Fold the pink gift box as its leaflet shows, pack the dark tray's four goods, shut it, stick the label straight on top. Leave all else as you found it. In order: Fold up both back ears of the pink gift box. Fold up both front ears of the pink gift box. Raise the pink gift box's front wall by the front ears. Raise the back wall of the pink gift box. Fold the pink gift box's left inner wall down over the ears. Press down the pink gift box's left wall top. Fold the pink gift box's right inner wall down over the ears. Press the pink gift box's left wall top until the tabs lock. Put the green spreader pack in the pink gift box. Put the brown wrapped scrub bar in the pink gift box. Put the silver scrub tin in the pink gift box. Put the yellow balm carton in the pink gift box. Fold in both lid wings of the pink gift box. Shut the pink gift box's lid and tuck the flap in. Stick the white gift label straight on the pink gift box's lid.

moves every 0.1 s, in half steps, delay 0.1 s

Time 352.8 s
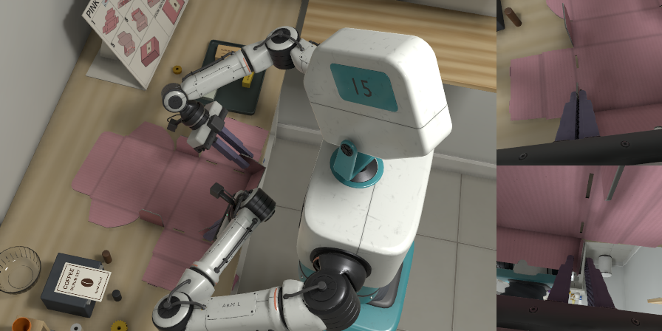C558 R511878492570566473536500593040e532812533 L486882440457589517536500593002e475822365

R494496501500500500505 L499502502498500496500
R470474511e478470489 L498506503495500489500
R445450522502500501500e456442476 L495508504493500483500
R431448527504500508500e462434475 L492510501492500480500
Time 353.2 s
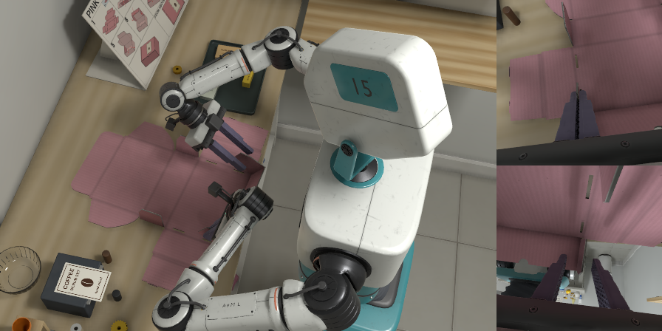C558 R509876493570566473536501593045e530809532 L486882440460590515536500593002e475822365

R431462527507500517500e476446482 L492510501494500478500
R435476529510500524500e490458493 L493510503491500479500
R436484528513500529500 L493512503491500479500
R436488528514500532500 L494512501492500480500
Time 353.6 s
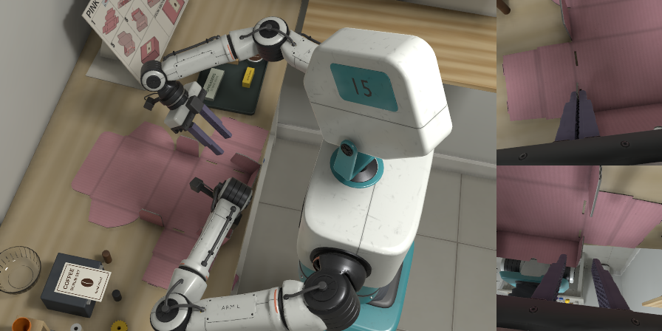C558 R494867499562575476536500593045e523798528 L484884441475596510536500593002e474820364

R434494526511500533500 L494512501492500480500
R429512530507500527500 L494512501492500480500
R422530533504500522500 L496514502492500480500
R421544531502500518500 L496514502491500481500
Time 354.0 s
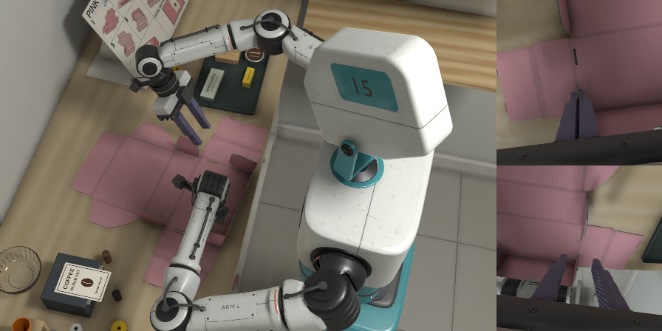C558 R477867506541589483536501593045e521794525 L483886441493600503536500593002e474820366

R426548531500500517500 L496514502493500483500
R453532520 L497510500495500489500
hold
hold
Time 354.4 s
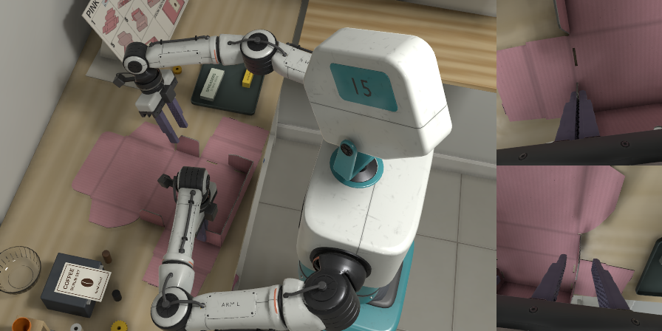C558 R464875511533593482536505593045e516799516 L482887442505600498536500593002e474820368

R500502500
hold
hold
R501516496500500500471
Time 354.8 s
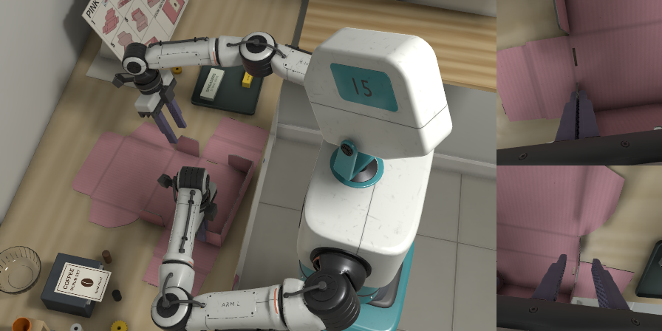C558 R464875511533593483536505593045e515799516 L482887442505600498536500593002e474820368

R503530492
R505530494
R505522496
R505516496
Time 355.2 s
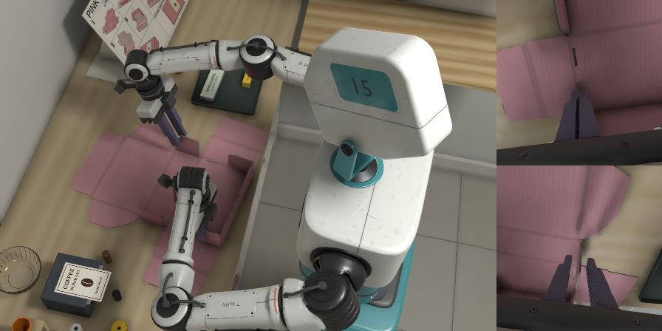C558 R465881510533593483536505593016e516802516 L482887442505600498536500593002e474820368

hold
R500504500
R500502500500500500484
hold
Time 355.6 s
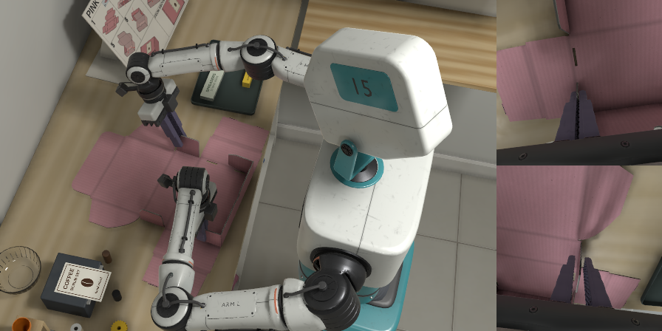C558 R465882510533593483536505593006e516802517 L482887442505600498536500593002e474820368

R499500502500500503500e503488510
R497496500505500511500 L494506501
R498490499509500521500 L490506500
R498488499510500527500 L484504501
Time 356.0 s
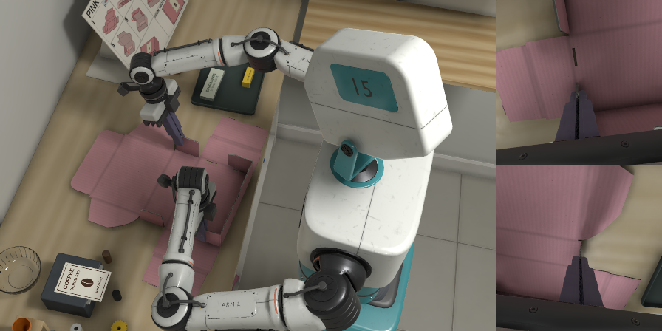C558 R465882509528595485535504594002e518800520 L482887442505600498536500593002e474821368

R498486499509500531500 L483504500
R498486496513500534500 L483504500
R501486496513500537500 L483504500
R502488494513500537500 L480504500
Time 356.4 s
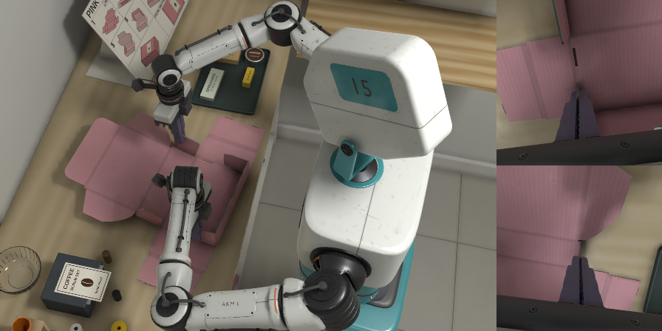C558 R465879509504600495534504594002e530793535 L478887442505600498536500593002e474820368

R502490494513500537500 L480504500
R503492492514500535500 L482504502
R504494491515500533500 L482504502
R504494488517500532500e522494514 L480504503
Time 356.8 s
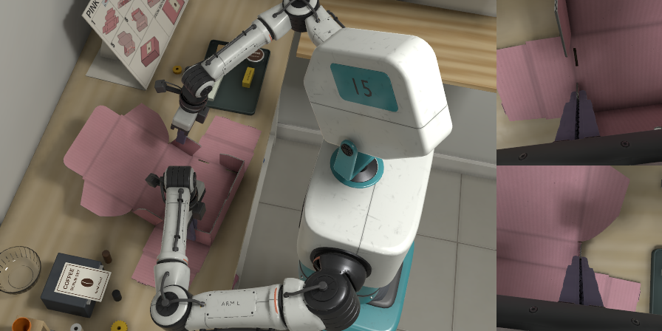C558 R466876507473596508534502594002e542790545 L475887442506600498536500593002e474819368

R504496488517502532500e513498509 L479504502
R504500488517504532500 L479504502
R505502489517504532500 L480504503
R505504489517504532500 L479504505
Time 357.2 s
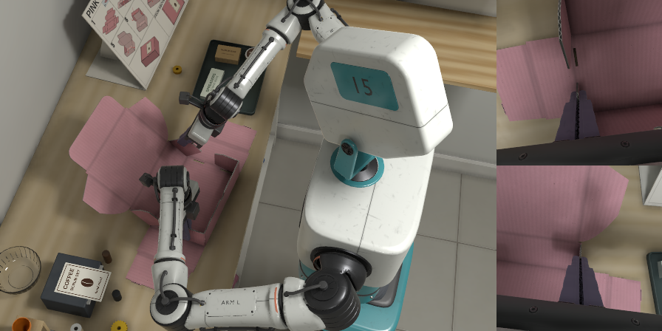C558 R467875505451584522538498592002e544792545 L471887442506600498536500593002e474818369

R503506490517504532500 L479504505
R503508490517504532500 L479504505
R503512490515504531500e477542481 L478502504
R503514490514504532500 L478502504
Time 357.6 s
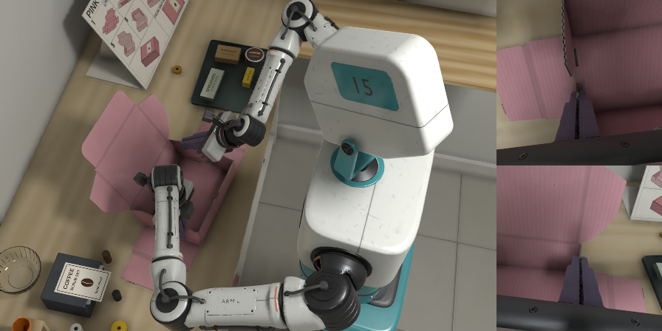C558 R468875503433565535544497590002e540800543 L468887443506600498537500593002e474818370

R500518490514502532500 L479502502
R499520492514500532500 L479502505
R499522494512498531500 L479502505
R499522494510498527500e507560483 L482502504
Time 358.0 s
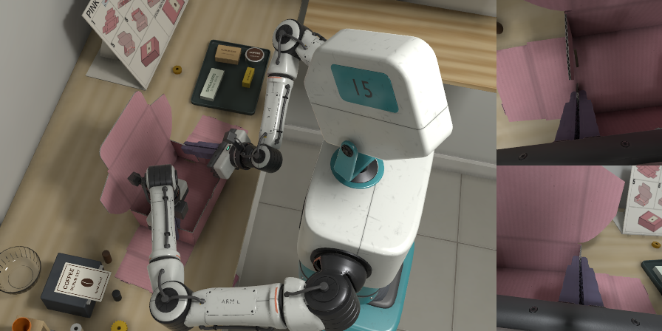C558 R469877501419540543546499589002e537813537 L464888443505600498536500593003e474818370

R500518497505498514500e513540492
L495502504499500502519
hold
hold
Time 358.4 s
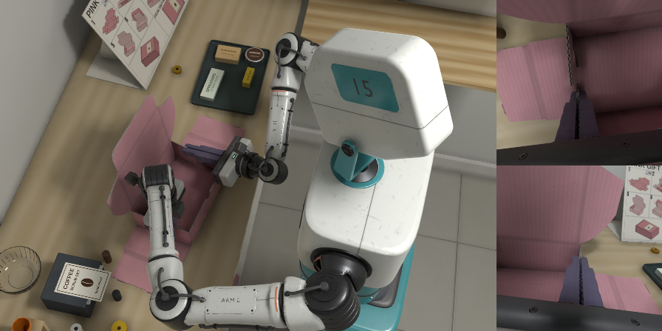C558 R469878501416532544546500589002e538819536 L463888443505600498537500593004e474818371

hold
hold
hold
L500500500
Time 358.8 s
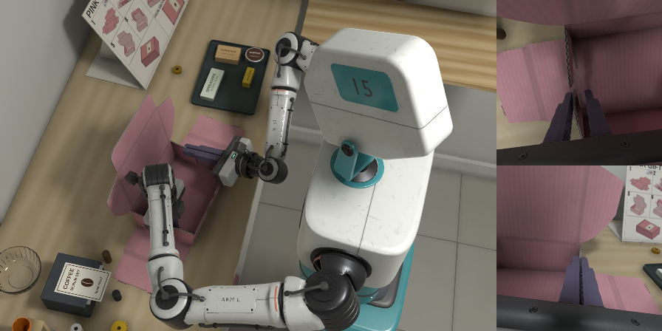C558 R469878501416532543546500589002e538818536 L462888443504600498536500593022e474818371

R500516500
R504522498
R510528497
hold
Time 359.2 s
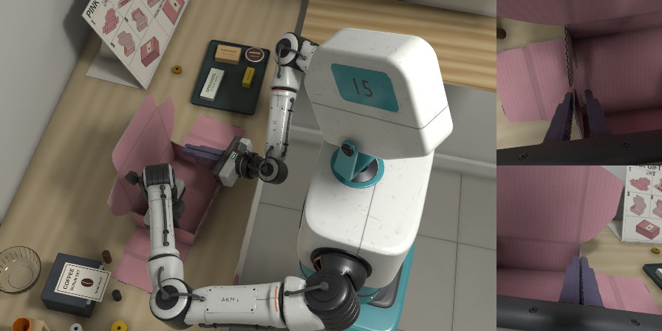C558 R469878501416532543546500589002e538819536 L463888443504600498536501593022e474818371

hold
R508526499495498496500 L497458498503500502500
R508526499492498497500 L495416494504500505478
R507524500492498497500 L487414481508502503500e484458464
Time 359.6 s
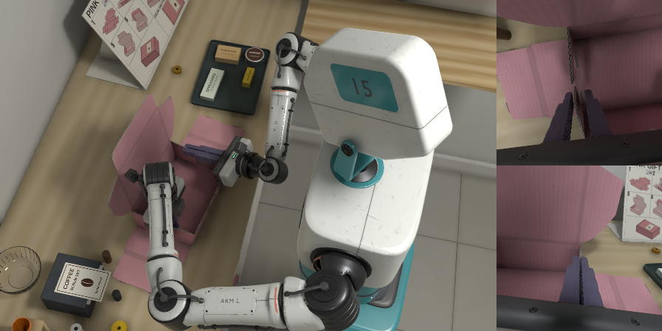C558 R469878501415532543546501589002e539819536 L462881443502600500536500593022e473816370

R507524500492498497500 L477434466514502498500
R506522502491500499500 L461462448520500492500
R506522502491500499500 L451488435528500488500
R506520502491500499500 L448502425529500487500
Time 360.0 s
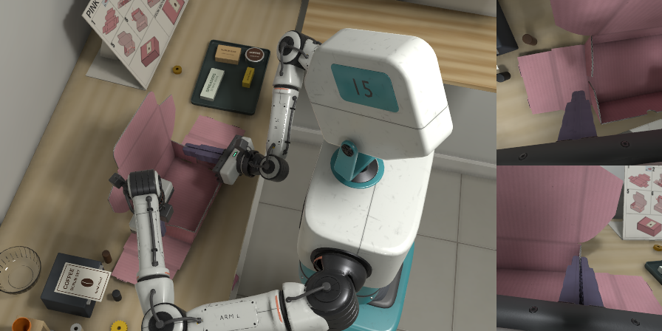C558 R469878502415532541545506589002e540818537 L456869434505599512537487592000e471811356

R505520504492500497500 L449504424529500487500
R503518502491498499500 L455512423531500488500
R503518502491498499500 L462522423528500488500
R503516502492500497500 L469534431525500489500
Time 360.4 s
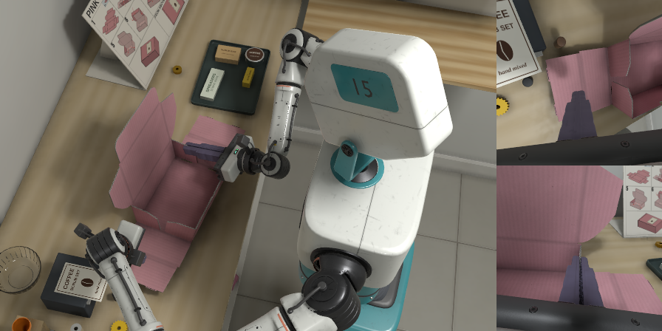C558 R469878502414533539545511589002e543818539 L445871414515591538534459585000e480815330

R500516503491500499500 L477542446524500490500
R500514503491500499500 L488554472517500493500
R500514503 L495558494510500497500
R500514503494500498500 L498540503504500498500
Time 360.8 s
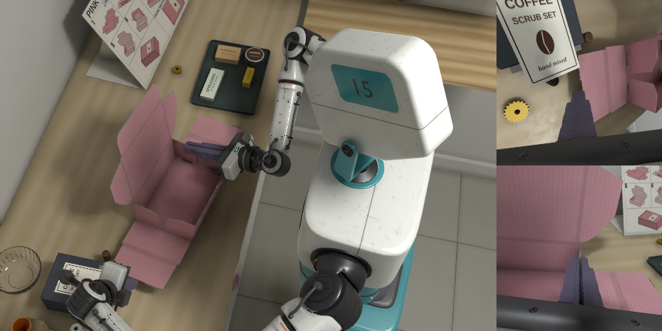C558 R469878503414533538545514588002e544818540 L442882407520584550531446578000e485821325

Le500498500
hold
L500500500
hold
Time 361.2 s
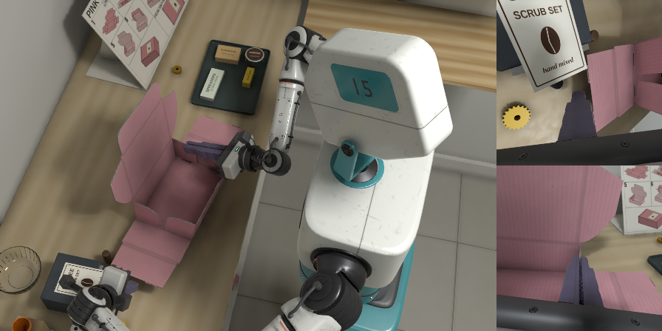C558 R470878503414533538545515588002e544818540 L442884407520584551531445578000e485820325

hold
L505502514
L508502526
L510482524
L506458516500500500510
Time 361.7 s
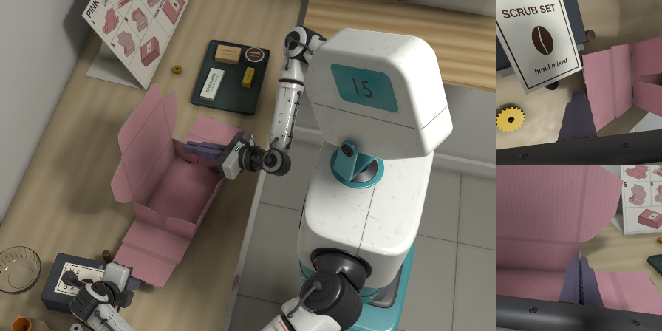C558 R470878503414533538545515588002e544818540 L443884410520584550531446578000e485820326

L506444522
L508442526500500500530
L511438533
R498514499 L513444537501500498540
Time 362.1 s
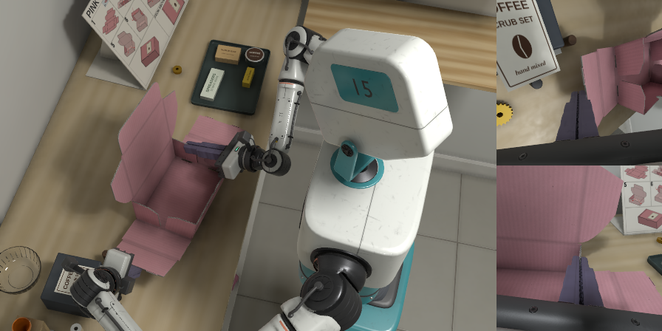C558 R470878503414533538545515588002e544818540 L445871414520584550531446578023e483817327

R498514496507498493500e484498491 L513488534504500498531
R496514492514498491500 L513528534
R494514491517500490500 L515520541500500500500
R496514492515500489500 L520490551493500503503
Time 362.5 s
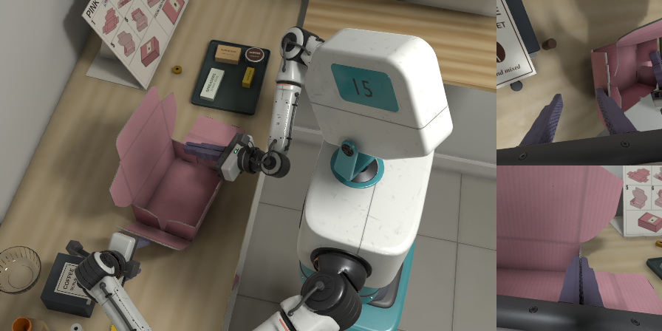C558 R469878502415533541545507589002e540818537 L448870422520583551531445578060e481818330

L523478561492500504500e476486540
R498514499504498495500 L523482564493500503500
L521494557
L519504553499500502500
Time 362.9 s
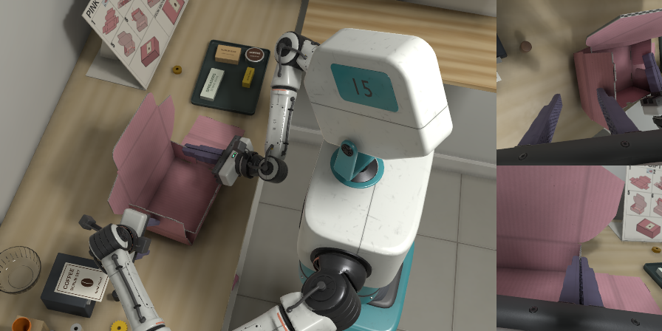C558 R469878501416532543546501589002e539818536 L452866433519586547532450580063e477816337

L518512547499500502500
L517518544497500500500
L515528541493500503500
L513538534489500505500
